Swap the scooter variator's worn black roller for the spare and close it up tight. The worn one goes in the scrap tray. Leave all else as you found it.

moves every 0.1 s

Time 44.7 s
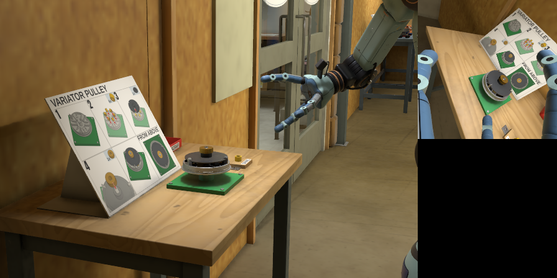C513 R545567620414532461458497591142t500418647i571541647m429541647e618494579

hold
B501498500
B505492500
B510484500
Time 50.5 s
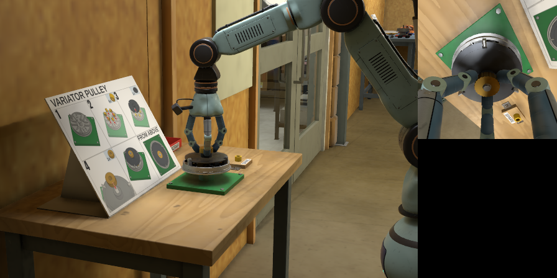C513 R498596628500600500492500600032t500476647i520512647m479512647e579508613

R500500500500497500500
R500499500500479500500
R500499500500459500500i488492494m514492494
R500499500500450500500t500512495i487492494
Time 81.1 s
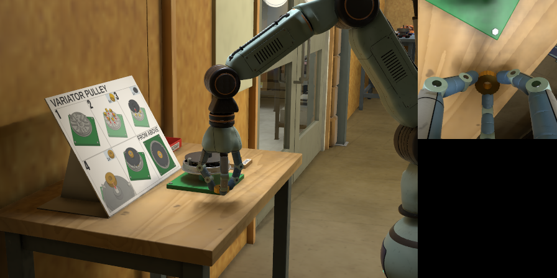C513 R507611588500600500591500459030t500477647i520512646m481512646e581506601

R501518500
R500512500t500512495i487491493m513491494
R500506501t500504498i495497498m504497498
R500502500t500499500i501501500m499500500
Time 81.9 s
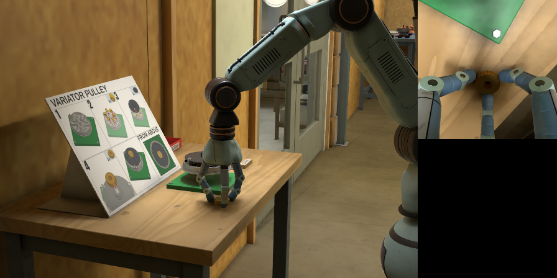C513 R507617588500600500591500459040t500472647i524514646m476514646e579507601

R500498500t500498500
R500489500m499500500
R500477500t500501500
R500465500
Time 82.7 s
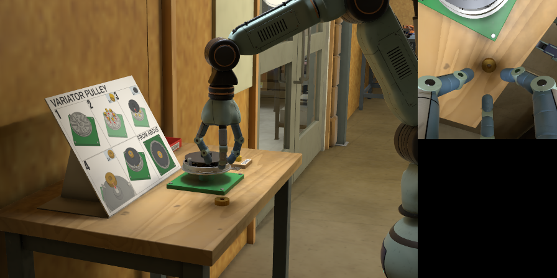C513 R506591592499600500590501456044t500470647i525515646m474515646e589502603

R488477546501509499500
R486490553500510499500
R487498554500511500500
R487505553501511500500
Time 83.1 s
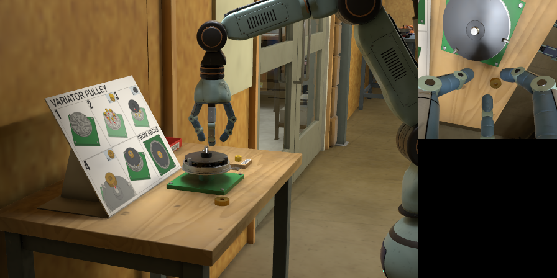C513 R502585614500600499582499443044t500470647i525515646m474515646e586504608

R488511547501509500500
R492520531501506500500
R497527515
R499524504501501501500
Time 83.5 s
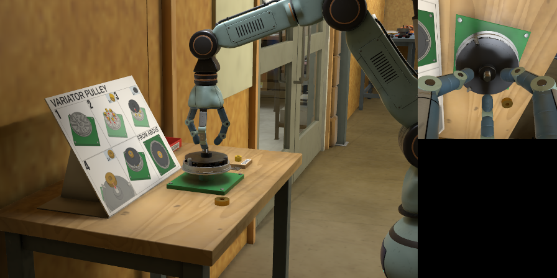C513 R498593628500600500576499436044t500470647i526515646m474515646e580508613

R500518500t500505500i496498500m504498500
R500511500500500500500
R500506499t500505500
Rt500505500i496498500m504498500
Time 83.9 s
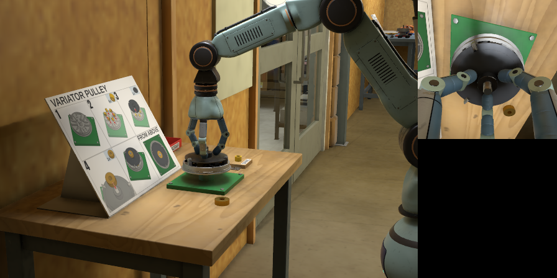C513 R498598628500600500576500435035t500475647i522513646m477513646e579509613

R500501500t500505500i496498500m504498500
Rt500505500i496498500m504498500
Rt500505500i496498500m504498500
Rt500500499i501500500m504498500
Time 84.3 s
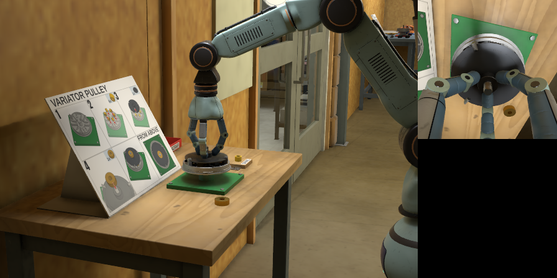C513 R498598628500600500576500435027t500480647i519511647m481511647e579509613

Rt500503499i497498499m502498499
Rt500508497i491494496m508495496
Rt500513495i484491492m514492493
R500499500t500514494i484490491m515491492
R500493499
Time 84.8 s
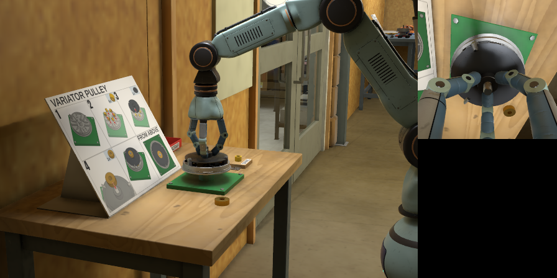C513 R498598628500600500576500435024t500481646i518510646m483510646e579509613

R500485500
R500480500
R500478500
R499477497
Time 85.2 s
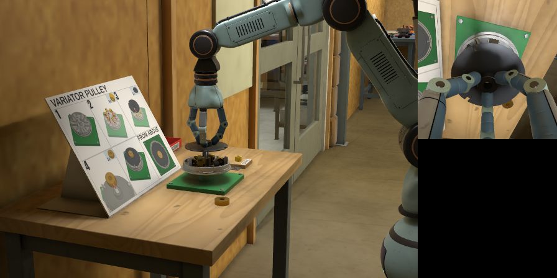C513 R498591628500600500576500435024t500481646i517510646m483510646e580507613

R497479493
R491486479
R485495464
R481501454
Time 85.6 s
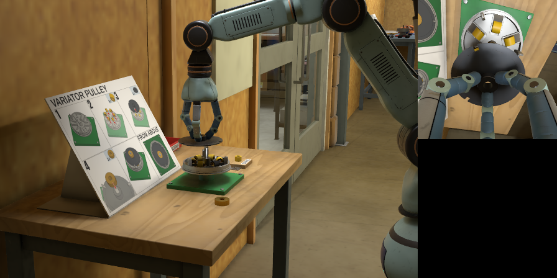C513 R493585617500600500576500435024t500481646i517510646m483510646e579508610

R480504452
R480508452
R480512453
R483524461
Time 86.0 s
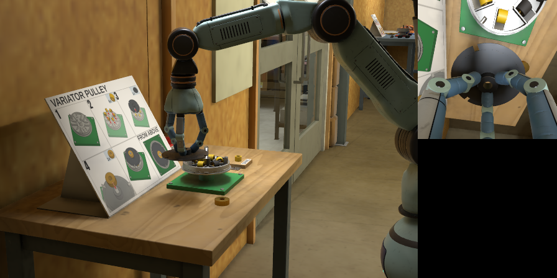C513 R484590597501600500576500435024t500481646i517510646m483510646e570514603

R488537471
R494545483
R498544494
R500537499
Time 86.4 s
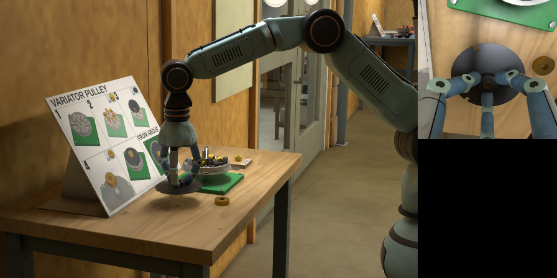C513 R482608590501600500576499435024t500481646i517510646m483510646e564520600

R500527500
R500517501
R500512501t500510495i489493494m512494494
R501507500t500503498i496497498m504498498
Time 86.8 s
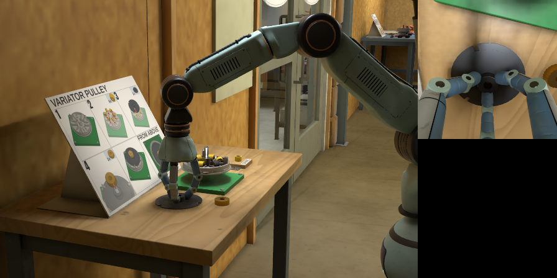C513 R481616591501600500576500435024t500481646i518511646m483510646e561522600

R501503500t500499500i501500500m499500500
Rt500497500i502501500m497501500
Rt500495500i504503500m496502500
Rt500491500i507504500m493504500
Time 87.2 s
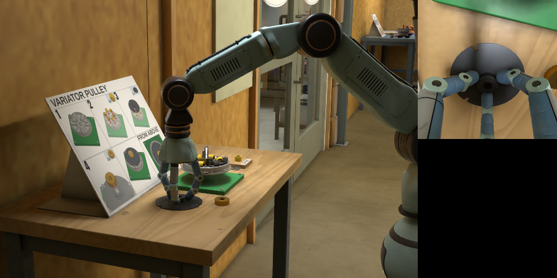C513 R482616591500600500576500435032t500476646i521512646m479512646e561522600

Rt500491500i505503500
Rt500493500
Rt500498500
R500496500t500501500m498502500
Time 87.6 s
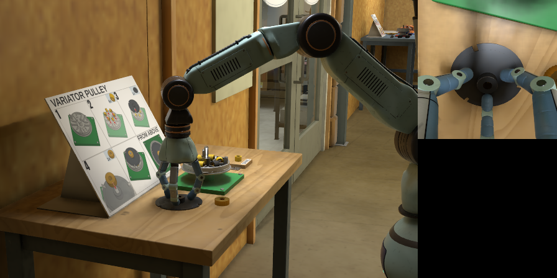C513 R482616591500600500576500435044t500469646i525515646m474514646e561522600

R500491500t500502500m498501501
R500484500t500502500m500500501
R500478500m501499500
R500468501
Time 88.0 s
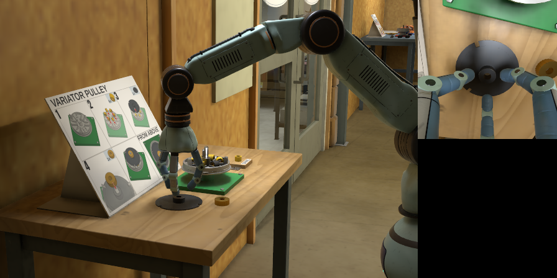C513 R482608591500600500576500435043t500471646i525515646m474515647e563520600

R501460503
R505455511m501500500
R509457522t500504500i497498500m504498500
R514470535
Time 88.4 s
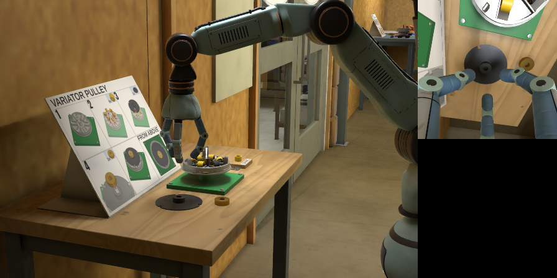C513 R485590597500600500576500435039t500473646i524514646m476514647e569515602

R518484545t500504500i497498500m504498500
R520492549t500504500i497498500m504498500
R521496550t500504500i497498500m504498500
R520500546t500503500i497498500
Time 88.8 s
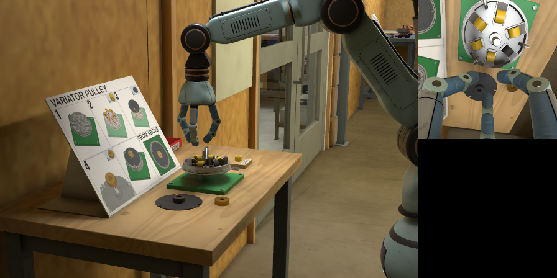C513 R494587618500600499576500435029t500478646i520512646m481511647e577509609

R517503539i498498499m503498499
R511507526t500506498i493496497m508495497
R506511515t500502499i498499499m503498499
R502508506t500505498i493496498m507496497
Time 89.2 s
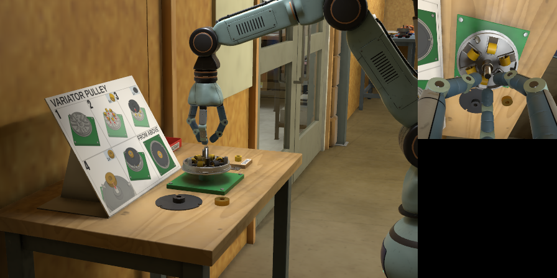C513 R498590628500600500576500435019t500482645i516509644m486508645e581507612

Rt500497502i502501502m496502502
Rt500497502
hold
R500500500500502500500
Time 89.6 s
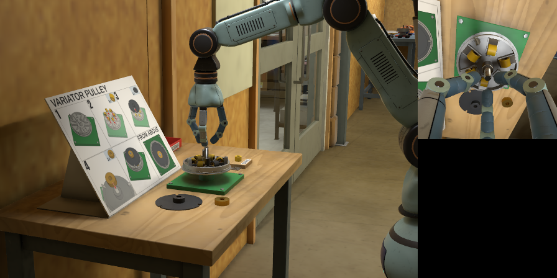C513 R498590628500600500576500435024t500480647i517510646m483510647e581507613

R502501498500508500500
R503501496499516499500
R505501494498525498500
R506501493498533498500
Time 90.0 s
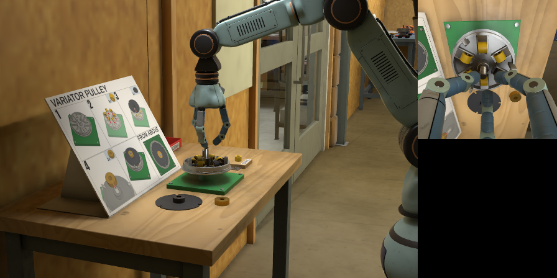C513 R500591626502600498554497416024t500480647i517510646m482510647e581507612

R507501492498538497500
R507501491498541496500
R507502491499542496500
R507503492499541495500
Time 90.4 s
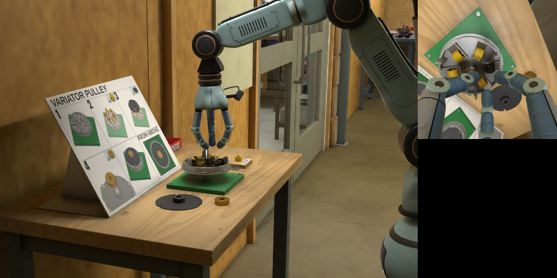C513 R503591622505600494496494400024t500480647i517510646m482510647e582506612

R507508493499536495500
R505513494500528496500
R503517496500516498500
R501519499
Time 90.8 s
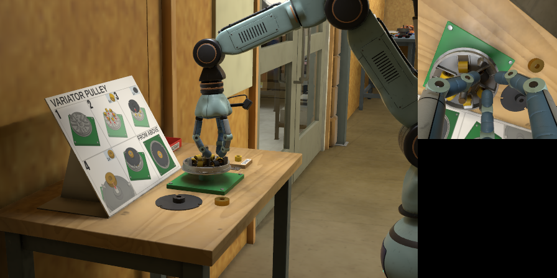C513 R505597620507599491463494407025t500480647i517510646m482510647e581507612

R500517500500501500500
R500513500
R500508500
R500504500t500506500i496498500m505498500
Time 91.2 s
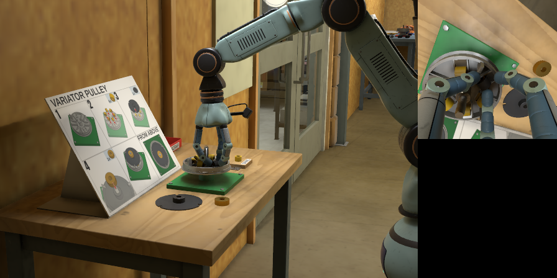C513 R505602620507599491462494408024t500480647i517510646m484510646e580508612

hold
Rt500506499i496498500m503498500
Rt500500499i496498500m500499500
Ri496498500
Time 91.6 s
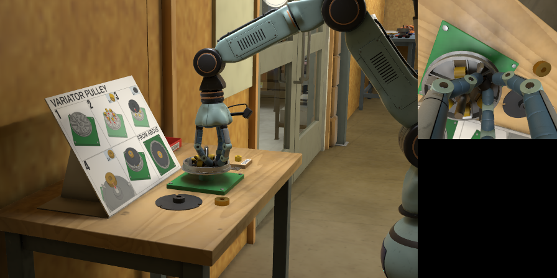C513 R505602620507599491462494408017t500484647i514508647m486509647e580508612

Ri496498500
Ri496498500
R500501500i496498500
Ri496497500
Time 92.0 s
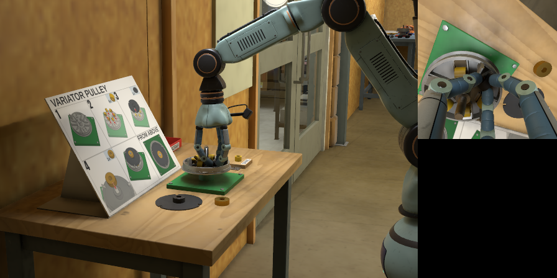C513 R505602620507599491462494408013t500483646i509505647m486509647e580508612

Ri496497500
Ri496497500
Rt500502499i497499498m503498498
Rt500506498i493496495m509495496
